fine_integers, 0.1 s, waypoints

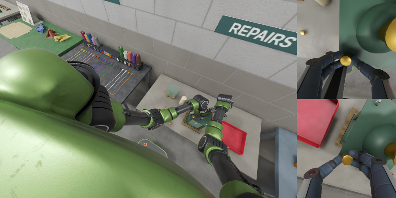R 656 -264 201, -6 8 -99, -56 82 10, 14, tips 0 -16 145, 12 13 145, -12 15 146. L 529 -141 200, 0 10 -100, -1 -100 -10, 14, tips 0 17 144, 12 -15 146, -12 -15 146. Base. Camera 90 32 1018, 40 26 -88, 54 -84 0
65574,-26405,20138,9091,-29693,-1493,1365,0,-1644,14454,1151,1339,14535,-1152,1522,14633,52926,-14073,20036,-30439,215,49,1429,0,1670,14442,1151,-1458,14574,-1152,-1478,14559,0,0,0

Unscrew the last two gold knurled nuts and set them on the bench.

65850,-26464,20138,18686,-24602,-988,0,0,-268,13939,1152,543,14228,-1151,390,14221,52927,-14074,20203,-28842,-10385,462,0,0,191,13854,1152,-502,14165,-1152,-617,14253,-39,17,-1
